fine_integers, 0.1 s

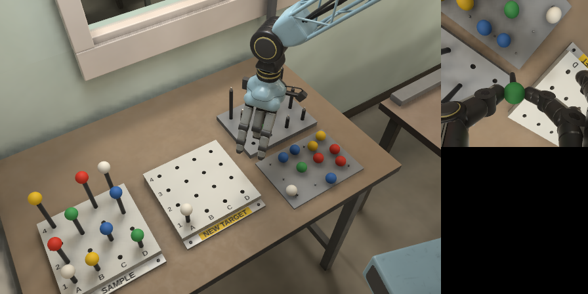R 640 283 947, -5 4 -100, -79 61 6, 24, tips 0 -25 175, 30 95 176, 0 22 178, -30 95 176. Base. Camera -72 576 1762, 63 -15 -76, -25 -97 -2
63980,28316,94676,13788,-27903,-827,2442,0,-2527,17478,3034,9454,17611,0,2245,17751,-3034,9505,17597,0,0,0

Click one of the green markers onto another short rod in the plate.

59725,31818,94657,13785,-27859,-873,954,0,-827,16878,3034,9529,17609,0,-455,16651,-3034,9562,17580,-20,0,-3
